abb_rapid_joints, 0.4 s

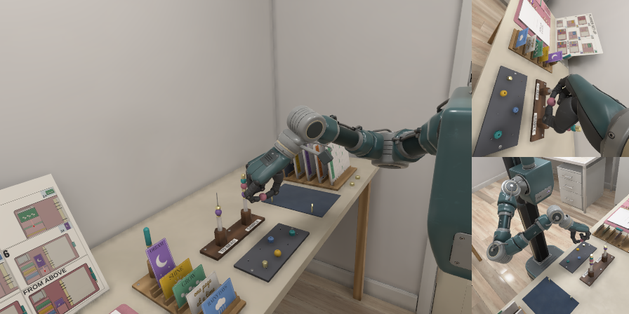R joints 48 48 -45 128 58 -76 -7, 477 -76 130, 29 -13 -95, 43 90 0, 7, tips 18 31 106, 18 62 108, 6 44 67, -10 42 59, -22 40 54. Torso joints 611. Base. Camera 91 488 480, 60 -74 -32, -79 -61 -8
MoveAbsJ [48.0,47.8,-45.1,127.7,58.2,-76.3,-7.0], vmax, fine, tool0;
g_MoveTo 6.7;
Set_thumb [17.6,31.2,106.4];
Set_index [17.9,61.6,107.6];
Set_middle [6.4,44.1,67.2];
Set_ring [-9.7,42.0,59.5];
Set_little [-21.8,40.3,54.2];
Set_torso [610.7];
Set_base [0.0,0.0,0.0];

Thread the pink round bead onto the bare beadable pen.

MoveAbsJ [59.9,36.8,-46.5,111.6,66.1,-79.5,-18.6], vmax, fine, tool0;
g_MoveTo 4.6;
Set_thumb [17.5,32.3,105.9];
Set_index [18.7,58.0,106.1];
Set_middle [6.4,44.2,66.7];
Set_little [-21.5,40.2,54.3];
Set_base [-0.1,0.1,0.0];
